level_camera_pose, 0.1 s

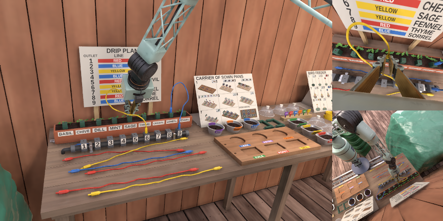R -147 460 1082, -21 79 57, 93 -1 36, 11. Base. Camera 602, 2 38 92, 100 -6 0
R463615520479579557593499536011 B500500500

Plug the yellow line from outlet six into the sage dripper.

R463616521479579557593499536000
